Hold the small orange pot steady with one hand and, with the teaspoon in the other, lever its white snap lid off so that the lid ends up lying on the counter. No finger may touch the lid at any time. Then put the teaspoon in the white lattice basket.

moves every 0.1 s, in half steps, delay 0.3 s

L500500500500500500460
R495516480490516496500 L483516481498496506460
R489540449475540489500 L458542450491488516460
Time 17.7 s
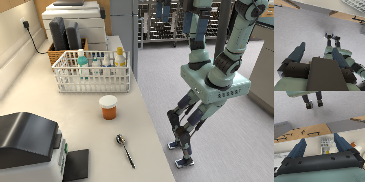C533 R532546488500600500520500402094e574526536 L552546419500600500480500598094e613522445

R480562421459562480500 L436566423487482523460
R475572405451574478500 L423576406485480529460
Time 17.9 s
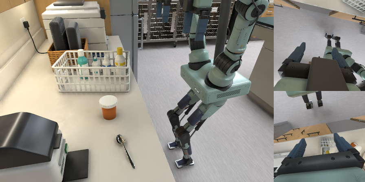C533 R531547487501600497516497401094e574526536 L551547417498600499479500598054e613522444

R471574400447580475500 L419580402484478531477
R471574398447582475500 L419580400484478531500
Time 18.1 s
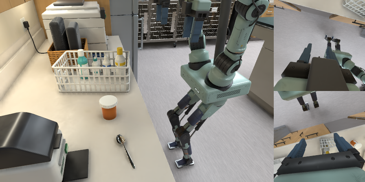C533 R530551482504599488503488401094e573526538 L547551412494600496475502597023e612522444

R469574400445582475500 L419580400484478531500
R467572400445582475500 L419580400482478531500
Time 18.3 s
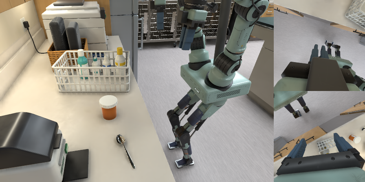C533 R528557474506596473480475405094e572526541 L540557405486599491470504595000e612523443

R465572402445580475500 L419580400482478531500
R463570404445580475500 L419578400482478531500
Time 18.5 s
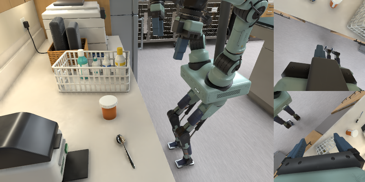C533 R526563465505591458457464417094e572525544 L534564396478597486463505593000e610524441

R461572406447582475500 L419578400482478533500
R461572406447582475500 L419578400482478533500
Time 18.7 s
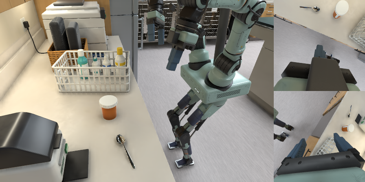C533 R523569457500583444437456436094e573525546 L527571388471594480457506590000e607526439

R461572408447582475500 L419578400482478531500
R458570410447582475500 L421578400482478531500
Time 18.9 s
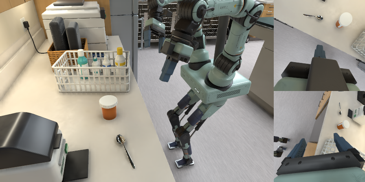C533 R520575449492574433422454459094e573525546 L520577380464590474451506587000e604528436

R456572414447582475500 L423576402485478529500
R456574416447582477500 L427574406487480527500
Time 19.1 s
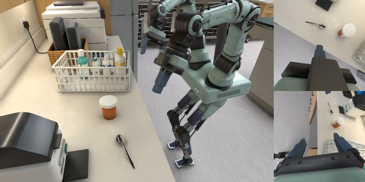C533 R517581441480564426412456485094e572525543 L514583372459585467445506583000e600531433

R456576420447582477500 L430570412487484523500
R456578420447580475500 L436568419489488519500
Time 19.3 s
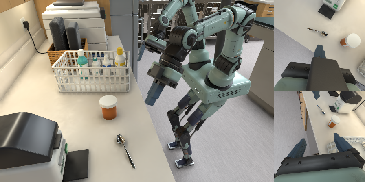C533 R513586434467555423408462512094e570528538 L507590364454580461440504580000e595535430

R452578423453574478500 L442564425491490516500
R446578425459562480500 L445560431493492512500
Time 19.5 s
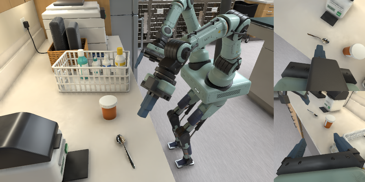C533 R510592427453546425412472538094e566532532 L501596356451575456435503576000e590541427

R441574433469546486500 L449558437494494510500
R441566441478532491500 L453554442496494508500
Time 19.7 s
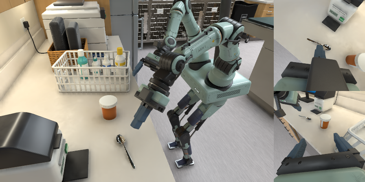C533 R506599421440540430421484559094e563539523 L497601350449572452433502574000e585547424

R450550455488518495500 L464544454496496506500
R467532472 L476528469
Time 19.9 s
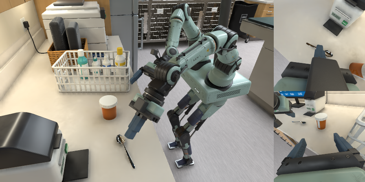C533 R501605415432536436430495572094e561547515 L492606345448569450431501573000e580554421

R483516487498504500500
L496504494500500502500
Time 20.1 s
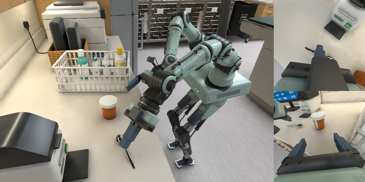C533 R496610411428535440435499576094e560554509 L489610340448568449430501572000e576562419

hold
R500500498
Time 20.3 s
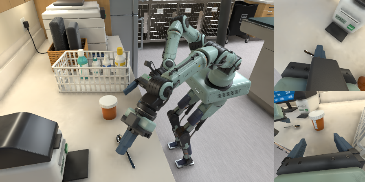C533 R494611409427535441437500577094e559557507 L487612338447567448430500572000e575565418

hold
hold
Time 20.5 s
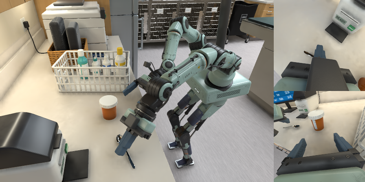C533 R494612409427535441437500578094e559557507 L487612338447567448430500572000e575566418

L506518500
L516534503
L536534506500502500500
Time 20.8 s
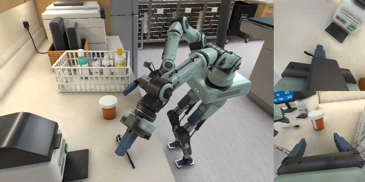C533 R494612409427535441437500577094e559558507 L487612338447567448430500572000e575566418

L551520513500504500500
L565508519502506498500
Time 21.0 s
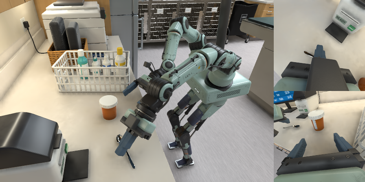C533 R494612409427535441437500577094e559558507 L488613338447567448430500572000e575565418

L567502527502508496500
L562502539504510494500
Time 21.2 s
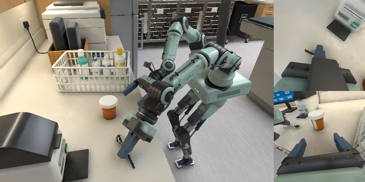C533 R494612409427535441437500577094e559558507 L491616339447567448431500572000e578561417

L551502553506512492500
L535502564508512490500
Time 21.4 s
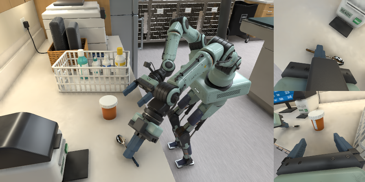C533 R494612409427535441437500577094e559558507 L496617340446567450432500573000e583555418

L522502571511512489500
L506498572513514485500
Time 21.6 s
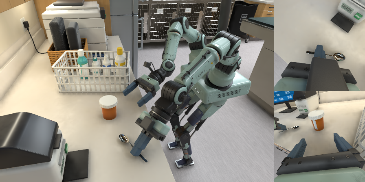C533 R494612409427535441437500577094e559558507 L501617343445569452434500575000e587550419

L497492568513518483500
L490482550511526483500
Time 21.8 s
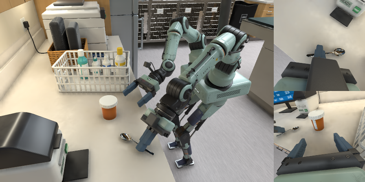C533 R494612409427535441437500577094e559558507 L504617349446571455437500577000e590547420

L486474531509532484500
L481476521509538484500
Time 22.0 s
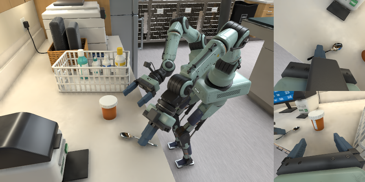C533 R494612409427535441437500577094e559558507 L504617356448576461441500581000e591545421

L477482519509538486500
L479488517506530490500
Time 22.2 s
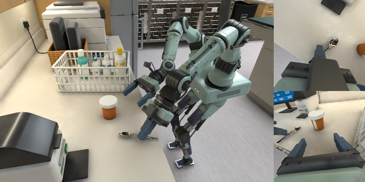C533 R494612409427535441437500577094e559558507 L504615359448578466446501584000e591545421

L487494511504518494500
L494498506
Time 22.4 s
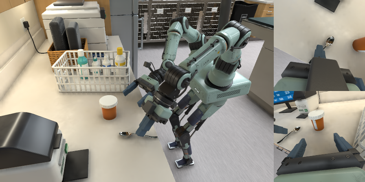C533 R494612409427535441437500577094e559558507 L502613361449582473455501589000e591548419

hold
hold
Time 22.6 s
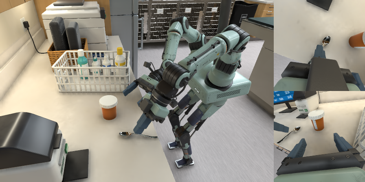C533 R494612409427535441437500577094e559558507 L500612362449583480463500593000e590550418

hold
hold
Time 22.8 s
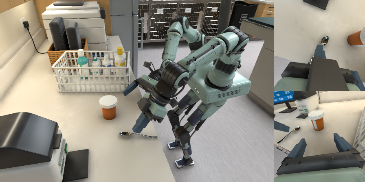C533 R494612409427535441437500577094e559558507 L500612362449584481465500594000e589550417

L504502500496514500528
L508504500492526498500
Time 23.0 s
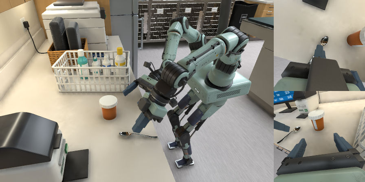C533 R494612409427535441437500577094e559558507 L500612362449584481465500594000e589550417

L512504501488534497500
L512504501488538497500
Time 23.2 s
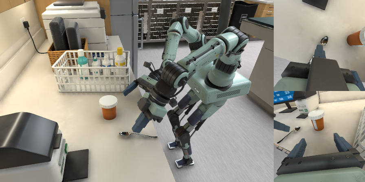C533 R494612409427535441437500577094e559558507 L500612363448584482468501595018e589550417

L512504501488538497500
L512506501488538497500
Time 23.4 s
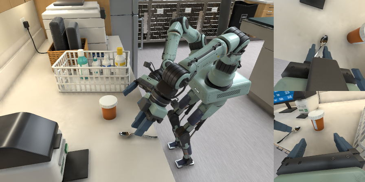C533 R494612409427535441437500577094e559558507 L501612363448584484475504597028e591551416

L512510501488536497500
L510516500488532497500
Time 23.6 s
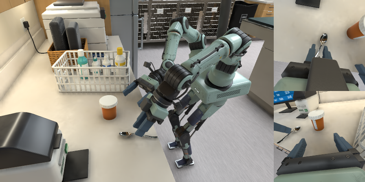C533 R494612409427535441437500577094e559558507 L502613363447584487486507599028e592551415

L508520500492522498500
L504522500496512498500
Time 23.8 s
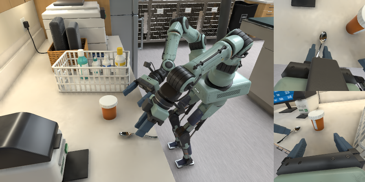C533 R494612409427535441437500577094e559558507 L503614363446584490499511599028e593552414

L502518500
L500512500
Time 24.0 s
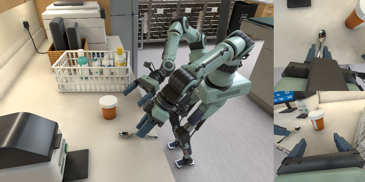C533 R494612409427535441437500577094e559558507 L504615363446584491506514599028e594553413

L500506500
hold
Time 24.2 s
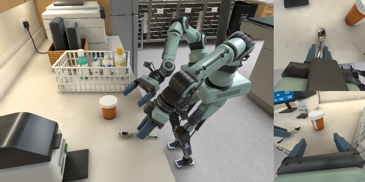C533 R494612409427535441437500577094e559558507 L504617363446584492507514599028e594554412

hold
hold
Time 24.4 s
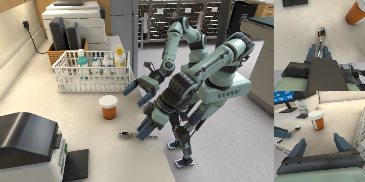C533 R494612409427535441437500577094e559558507 L504617363446584492507514599028e594554412

L500504500500500500472
hold
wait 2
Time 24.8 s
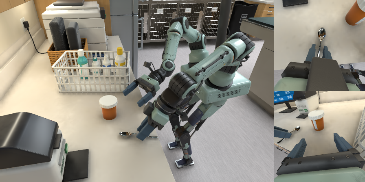C533 R494612409427535441437500577094e559558507 L504617363446584492507514599020e594554412

hold
hold
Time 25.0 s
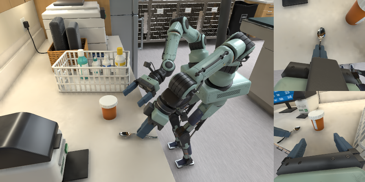C533 R494612409427535441437500577094e559558507 L504617363446584492507514599005e594554412

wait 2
L484480503492510502500
L466460508484520505500
L445454511471534511500
L435464513463544512500
